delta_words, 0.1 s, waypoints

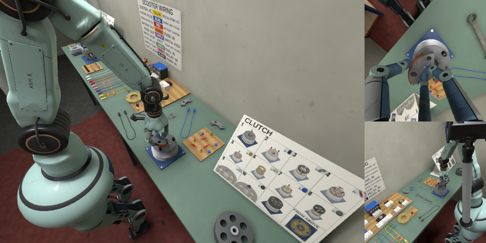R -111 590 459, 0 100 0, 57 0 82, 18, tips 0 -40 146, 5 0 147, -5 0 147. Base. Camera 736, -1 73 68, 100 2 0

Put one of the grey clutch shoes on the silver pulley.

R down 1 tipaway 0 open 4t500509498i483493490m517493489 B500500500
